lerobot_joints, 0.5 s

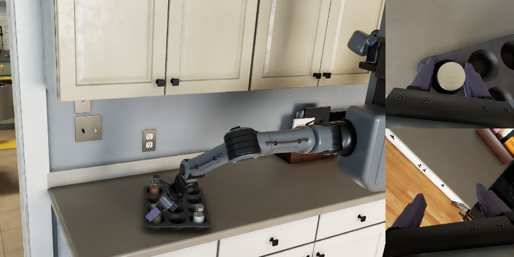R joints 67 119 -18 140 -72 49 -105, 274 -359 434, 42 33 -85, 86 -45 25, 94. L joints 67 106 -104 97 -24 -23 -53, 313 761 55, 38 48 -79, 79 -62 0, 53. Torso joints 585. Base. Camera -1091 1113 887, 90 -31 -31, -31 -95 6
{"right_j1.pos": 67.1, "right_j2.pos": 119.4, "right_j3.pos": -17.8, "right_j4.pos": 140.0, "right_j5.pos": -72.5, "right_j6.pos": 48.8, "right_j7.pos": -105.2, "right_grip.pos": 100, "left_j1.pos": 67.4, "left_j2.pos": 106.0, "left_j3.pos": -104.3, "left_j4.pos": 97.2, "left_j5.pos": -24.2, "left_j6.pos": -23.2, "left_j7.pos": -52.7, "left_grip.pos": 57, "t1.pos": 584.8, "forward.pos": 0.0, "left.pos": 0.0, "turn_left.pos": 0.0}

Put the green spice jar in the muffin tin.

{"right_j1.pos": 67.1, "right_j2.pos": 119.4, "right_j3.pos": -17.8, "right_j4.pos": 140.0, "right_j5.pos": -72.5, "right_j6.pos": 48.8, "right_j7.pos": -105.3, "right_grip.pos": 100, "left_j1.pos": 67.5, "left_j2.pos": 113.3, "left_j3.pos": -99.0, "left_j4.pos": 107.0, "left_j5.pos": -30.2, "left_j6.pos": -25.8, "left_j7.pos": -51.7, "left_grip.pos": 99, "t1.pos": 584.9, "forward.pos": 0.0, "left.pos": 0.0, "turn_left.pos": 0.0}
